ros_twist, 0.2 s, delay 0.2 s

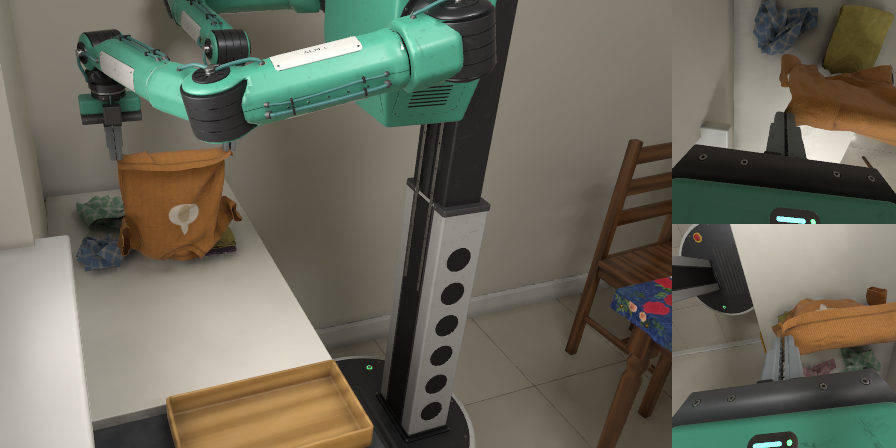R 364 -136 1088, 1 0 -100, 100 0 1, 3. L 597 -137 1091, -1 0 -100, -100 0 1, 1. Base. Camera 679 1141 1633, -36 -80 -49, -92 38 7

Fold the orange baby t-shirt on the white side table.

right_twist: {linear: {x: -0.003, y: 0.074, z: -0.052}, angular: {x: 0.01, y: 0.05, z: 0.00}}
right_gripper: {position: 0.002}
left_twist: {linear: {x: -0.003, y: 0.075, z: -0.048}, angular: {x: 0.00, y: 0.00, z: 0.00}}
left_gripper: {position: 0.000}
cmd_vel: {linear: {x: 0.000, y: 0.000}, angular: {z: 0.00}}
